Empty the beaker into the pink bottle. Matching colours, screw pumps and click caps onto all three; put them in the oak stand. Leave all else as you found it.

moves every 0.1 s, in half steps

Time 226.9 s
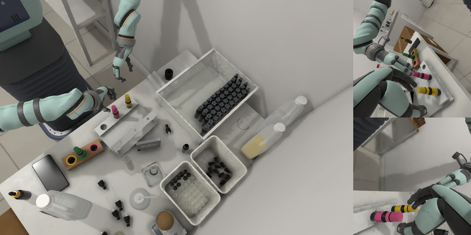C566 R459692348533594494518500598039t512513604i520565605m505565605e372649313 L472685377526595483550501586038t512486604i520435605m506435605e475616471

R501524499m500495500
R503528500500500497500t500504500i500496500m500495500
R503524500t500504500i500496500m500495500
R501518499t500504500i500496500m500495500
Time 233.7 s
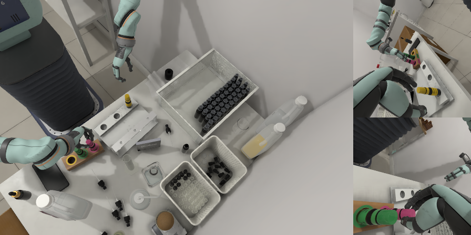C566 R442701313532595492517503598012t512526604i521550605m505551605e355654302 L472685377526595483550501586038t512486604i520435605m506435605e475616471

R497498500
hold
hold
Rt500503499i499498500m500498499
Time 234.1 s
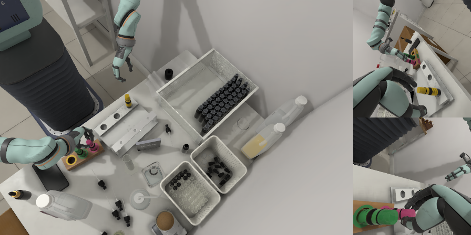C566 R442702313532594492518503598012t512526604i521550605m505551605e355653302 L472685377526595483550501586038t512486604i520435605m506435605e475616471

Rt500499500i500499500m500499500
Ri500501500m500501500
Rt500499500i500502500m500502500
Rt500498500i500503500m500503500
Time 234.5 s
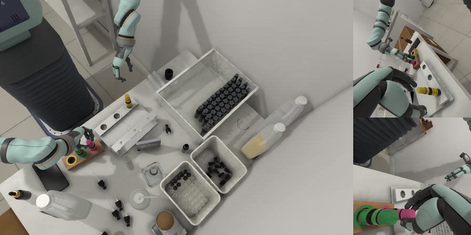C566 R442702313532594492518503598015t512524604i521551605m505552605e355653302 L472685377526595483550501586038t512486604i520435605m506435605e475616471

Rt500497500i500504500m500503500
Rt500495500i500506500m500507500
Rt501497500i500506500
hold
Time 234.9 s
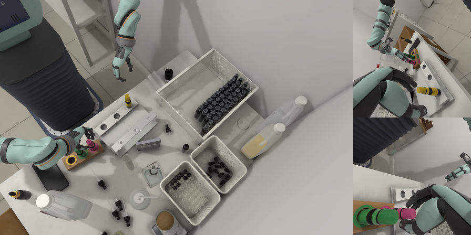C566 R442702312532595492518503598024t512520604i520556605m505557605e355653302 L472685377526595483550501586038t512486604i520435605m506435605e475616471

hold
Rt500499500
hold
hold
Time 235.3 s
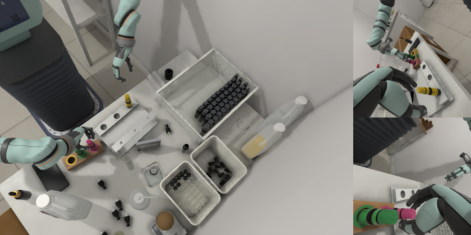C566 R442702312532594492518503598028t513519604i521559605m505560605e355653302 L472685377526595483550501586038t512486604i520435605m506435605e475616471

R494484503t500494501i500506501m500506500 L501494511
R493468505t500494501 L506492527501502499500
R500452518500498500500t500495500 L512490549501506499500
R510442536500496500500 L517488564503508500500
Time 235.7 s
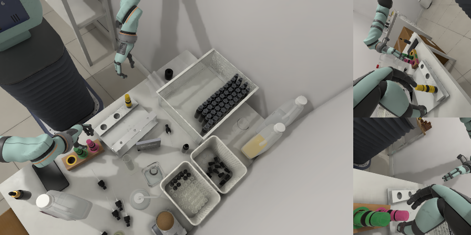C566 R442698313532594492517503598037t513514605i521564606m505565606e355650301 L473684381527595483551501586038t512486604i520435605m506435605e472615477

R524446557500494500500 L521486570504506498500
R535458575501492499500 L520488567504506498500
R542472581501490499500 L515490552501506499500
R545482581501490499500 L510492533501504499500
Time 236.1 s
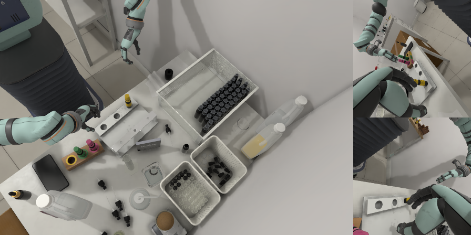C566 R450687329532594494511502599040t512513605i521565606m505566606e363646305 L478682396527595483556499583038t512486604i520435605m506435605e465614488

R547490583503490500500 L504494517
R547498583503490500500e561494555
R547502583501492499500e558494561
R547504580500492497500e557500568
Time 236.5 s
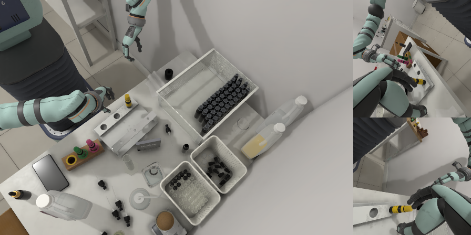C566 R459687345532595498505501600040t512513605i521565606m505566606e376645317 L479682398527595484557498582038t512486604i520435605m506435605e464613489

R545506576501494496500e552502571
R539512565500496497500e546504568
R523518537500496497500e530508551
R511522512500498497500
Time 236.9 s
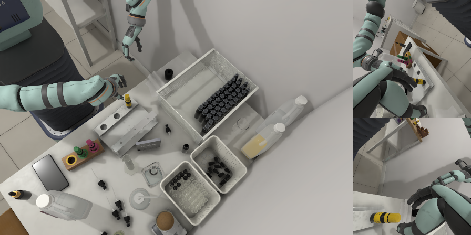C566 R469690360533594499500501600040t512513605i521565606m505566606e385646330 L479682399527595484557498582038t512486604i520435605m506435605e464613489

R501514501
hold
hold
hold
